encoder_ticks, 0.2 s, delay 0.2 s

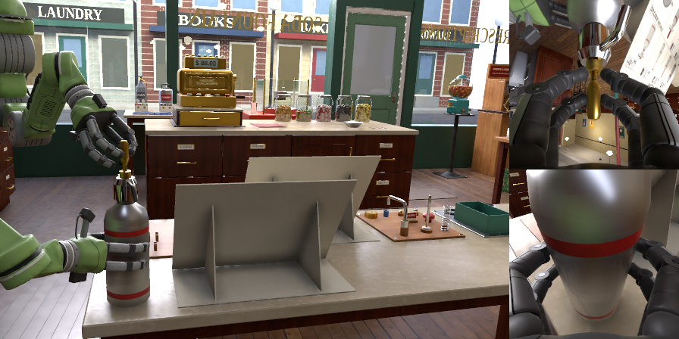R joints 38 -19 61 37 113 -117 26, 498 -221 110, 49 84 -25, 86 -50 0, 86, tips 18 -52 147, 18 50 147, -18 49 147, -18 -52 147. L joints -49 -12 77 63 20 -101 -47, 489 -203 313, 60 -40 -70, 56 83 0, 13, tips 19 14 146, 18 -15 147, -18 -15 147, -18 15 147. Torso joints 711. Base. Camera 737 -1151 493, 4 98 -21, 100 -3 3
2483,1828,2743,2467,3336,722,2342,86,18,-52,147,18,50,147,-18,49,147,-18,-52,147,1487,1914,2927,2764,2274,903,1514,13,19,14,146,18,-15,147,-18,-15,147,-18,15,147,711,0,0,2048

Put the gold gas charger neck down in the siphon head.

2484,1829,2742,2466,3338,722,2341,71,18,-29,146,19,11,141,-17,11,141,-17,-9,141,1486,1910,2920,2766,2268,915,1512,13,19,15,147,18,-15,147,-18,-11,146,-18,11,146,711,0,0,2048
